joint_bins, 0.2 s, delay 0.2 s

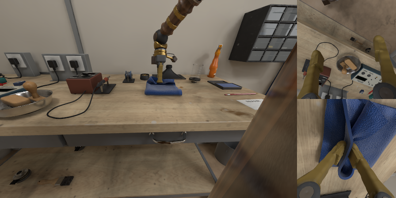R joints 126 43 5 69 -25 -67 -61, 458 -496 40, -18 19 -96, -66 70 26, 4. L joints 156 -6 30 95 -9 -61 34, 429 41 237, 0 0 -100, 0 100 0, 100. Torso joints 399. Camera 150 -68 193, 60 -66 -45, -74 -67 1

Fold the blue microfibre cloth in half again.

128 128 128 128 128 128 127 61 128 128 128 128 128 128 128 255 128
